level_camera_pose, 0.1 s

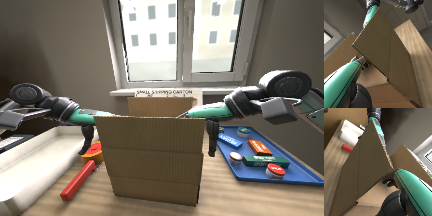R 78 197 260, -20 97 12, -84 -23 49, 96, tips 15 -9 124, 22 104 124, 4 105 125, -13 104 122, -28 103 103. L -165 215 281, 22 97 7, -94 23 -25, 96, tips 15 35 107, 21 -129 107, 4 -131 108, -13 -130 106, -30 -123 86. Base. Head 6 -1. Camera 380, -1 33 94, 100 3 0
R520549315480597512416477549096t500500500i500500500m500500500r500500500l500500500 L459554320522597507406523475096t500500500i500500500m500500500r500500500l500500500 B500500500 E500500

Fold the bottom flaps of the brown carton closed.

R522543315480597511416477549096t500501500i499499500m501499501l500499501 L457547321522597507406523475096t500500501i500501501m500501501r500501500l500499498
